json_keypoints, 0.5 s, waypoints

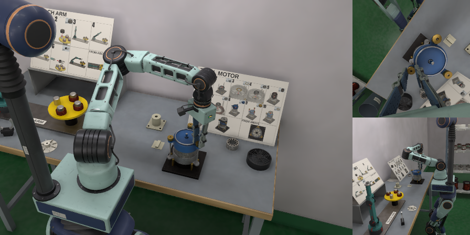R 309 -290 175, 0 -1 -100, 60 80 -1, 23. Base. Camera -639 -455 1057, 75 21 -63, 29 -96 3
{"arm": {"points": [309.3, -289.2, 294.6, 296.2, -307.7, 174.8, 322.2, -273.0, 174.4]}, "base": [0.0, 0.0, 0.000]}

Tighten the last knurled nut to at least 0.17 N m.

{"arm": {"points": [309.2, -289.0, 295.2, 292.9, -289.0, 175.1, 326.5, -291.3, 175.3]}, "base": [-0.5, 0.3, 0.000]}
